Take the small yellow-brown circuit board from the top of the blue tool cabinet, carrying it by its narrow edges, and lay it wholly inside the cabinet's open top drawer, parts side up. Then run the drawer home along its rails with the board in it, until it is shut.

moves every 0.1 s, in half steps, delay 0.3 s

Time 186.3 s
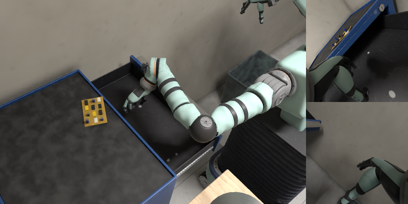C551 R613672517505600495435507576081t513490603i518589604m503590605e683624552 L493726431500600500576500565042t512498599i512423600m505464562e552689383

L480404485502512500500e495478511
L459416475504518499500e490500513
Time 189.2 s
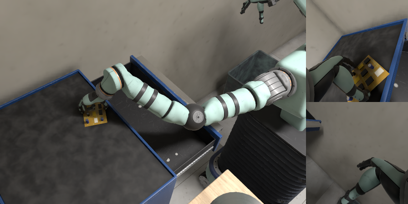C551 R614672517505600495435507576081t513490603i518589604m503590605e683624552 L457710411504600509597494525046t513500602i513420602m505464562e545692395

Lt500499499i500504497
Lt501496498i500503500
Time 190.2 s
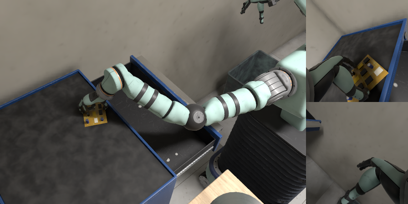C551 R614672517505600495435507576081t513490603i518589604m503590605e683624552 L458710412504600509597494525042t513497601i512420601m505463558e545692395

L502500500t500490499i501515500m500500498
L502496500i501516499m500500498
L502494500
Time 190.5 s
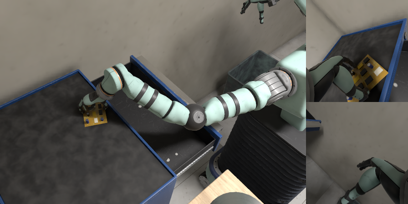C551 R614672517505600495435507576081t513490603i518589604m503590605e683624552 L458710411504600509597494525042t513497601i513420601m505463556e545692395

L504490500t500489498m500499498
L504486499i501515500
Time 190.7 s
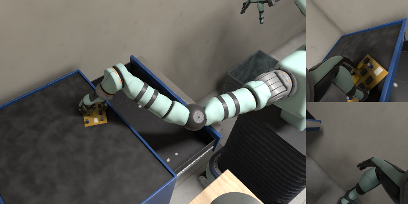C551 R614672517505600495435507576081t513490603i518589604m503590605e683624552 L457710411504599509597493525042t513497602i513421601m505463555e545692395

L504482499t499489498
L506480499
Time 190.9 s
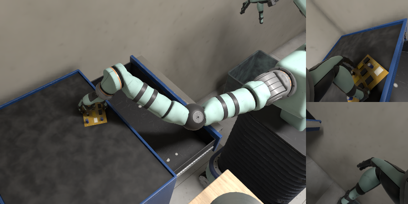C551 R613672517505600495435507576081t513490603i518589604m503590605e683624552 L457709412505599509597493525043t514497602i513421601m505463554e545692395

L506476499
L504472500
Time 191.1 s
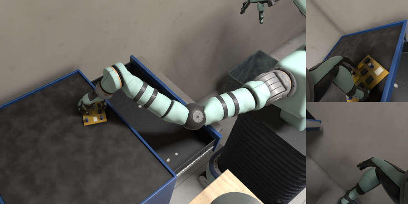C551 R614672517505600495435507576081t513490603i518589604m503590605e683624552 L457708411504599509597493525042t514496602i513420601m505462553e545691396

L504470500
L504470499
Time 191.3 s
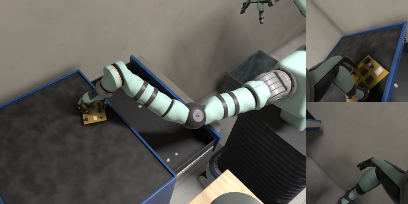C551 R614672517505600495435507576081t513490603i518589604m503590605e683624552 L457706411504599509597493525042t514496602i513420601m505462553e544690396

L504474499t498491498
L504482500
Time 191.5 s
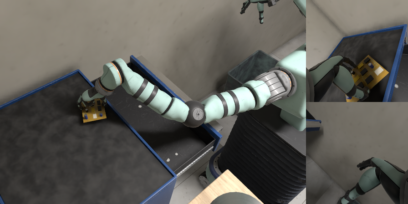C551 R614672517505600495435507576081t513490603i518589604m503590605e683624552 L457703411504599509597493525042t514496602i513419601m505462553e544688397

hold
hold
